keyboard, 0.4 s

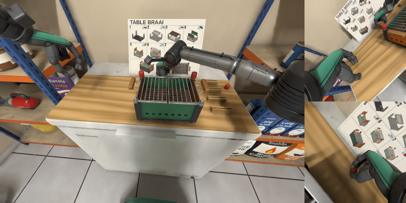R 41 368 517, 0 100 1, -27 -1 96, 12, tips 16 30 125, 23 54 125, 6 60 127, -10 41 63, -21 39 57. L -285 208 362, 0 100 -1, -35 -1 -94, 36, tips 15 -21 125, 24 -72 125, 6 -73 126, -10 -40 66, -22 -39 60. Base. Head 5 36. Camera 402, -1 72 70, 100 2 0

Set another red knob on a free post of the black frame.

R> d5 r28 s11 q1 x12 middle 0 -1 -1 ring 0 0 -4 little -1 0 -2 L> x1
